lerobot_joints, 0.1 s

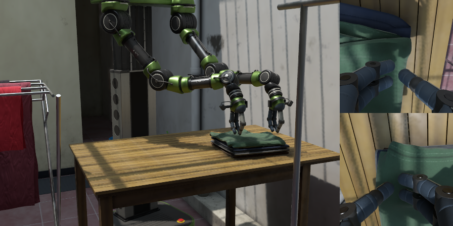R joints -28 35 63 -31 -68 -129, 683 34 922, 4 1 -100, -95 32 -3, 5, tips 0 -12 146, 12 11 147, -12 10 147. L joints 0 40 55 19 -56 152, 769 192 922, 3 -3 -100, 92 -39 4, 5, tips 0 11 146, 12 -10 147, -12 -11 147. Torso joints 678. Base. Camera 1847 -1273 1328, -77 61 -18, 62 78 -1
{"right_j1.pos": -27.7, "right_j2.pos": 35.1, "right_j3.pos": 62.8, "right_j4.pos": -30.6, "right_j5.pos": -68.3, "right_j6.pos": -129.1, "right_grip.pos": 4, "right_thumb_x.pos": 0.0, "right_thumb_y.pos": -11.7, "right_thumb_z.pos": 145.8, "right_index_x.pos": 11.5, "right_index_y.pos": 10.6, "right_index_z.pos": 146.6, "right_middle_x.pos": -11.5, "right_middle_y.pos": 9.9, "right_middle_z.pos": 146.7, "left_j1.pos": 0.4, "left_j2.pos": 39.7, "left_j3.pos": 54.8, "left_j4.pos": 19.3, "left_j5.pos": -56.0, "left_j6.pos": 151.8, "left_grip.pos": 4, "left_thumb_x.pos": 0.0, "left_thumb_y.pos": 11.4, "left_thumb_z.pos": 145.6, "left_index_x.pos": 11.5, "left_index_y.pos": -10.5, "left_index_z.pos": 146.6, "left_middle_x.pos": -11.5, "left_middle_y.pos": -11.1, "left_middle_z.pos": 146.6, "t1.pos": 678.2, "forward.pos": 0.0, "left.pos": 0.0, "turn_left.pos": 0.0}

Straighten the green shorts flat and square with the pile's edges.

{"right_j1.pos": -27.7, "right_j2.pos": 35.2, "right_j3.pos": 63.4, "right_j4.pos": -30.5, "right_j5.pos": -69.0, "right_j6.pos": -129.6, "right_grip.pos": 4, "right_thumb_x.pos": 0.0, "right_thumb_y.pos": -12.2, "right_thumb_z.pos": 146.0, "right_index_x.pos": 11.5, "right_index_y.pos": 10.9, "right_index_z.pos": 146.5, "right_middle_x.pos": -11.5, "right_middle_y.pos": 10.2, "right_middle_z.pos": 146.7, "left_j1.pos": 0.4, "left_j2.pos": 39.8, "left_j3.pos": 55.3, "left_j4.pos": 19.1, "left_j5.pos": -56.7, "left_j6.pos": 152.1, "left_grip.pos": 4, "left_thumb_x.pos": 0.0, "left_thumb_y.pos": 11.3, "left_thumb_z.pos": 145.6, "left_index_x.pos": 11.5, "left_index_y.pos": -10.3, "left_index_z.pos": 146.7, "left_middle_x.pos": -11.5, "left_middle_y.pos": -10.8, "left_middle_z.pos": 146.5, "t1.pos": 678.2, "forward.pos": -0.1, "left.pos": -0.1, "turn_left.pos": 0.0}
